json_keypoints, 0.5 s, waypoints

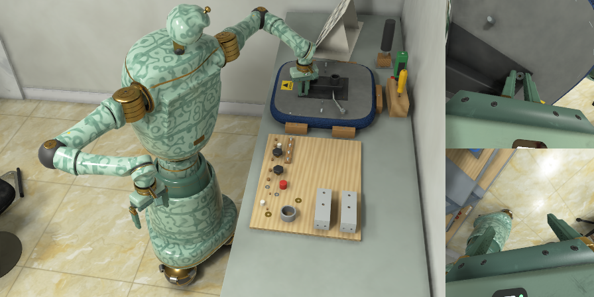R 358 -408 110, -1 0 -100, 0 -100 0, 110. L 300 492 75, 0 0 -100, -61 -79 0, 17. Base. Camera 1353 -1008 1367, -55 52 -66, 72 69 -6
{"right": {"points": [359.3, -407.7, 229.7, 358.0, -342.7, 109.7, 358.4, -472.6, 109.7]}, "left": {"points": [300.1, 491.7, 195.1, 289.0, 477.2, 75.0, 311.6, 506.7, 75.1]}, "base": [0.0, 0.0, 0.000]}

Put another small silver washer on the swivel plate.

{"right": {"points": [359.6, -407.6, 229.6, 358.3, -342.5, 109.6, 358.7, -472.5, 109.6]}, "left": {"points": [300.5, 491.6, 193.7, 286.1, 472.9, 73.6, 315.3, 511.1, 73.8]}, "base": [0.1, -0.2, 0.000]}
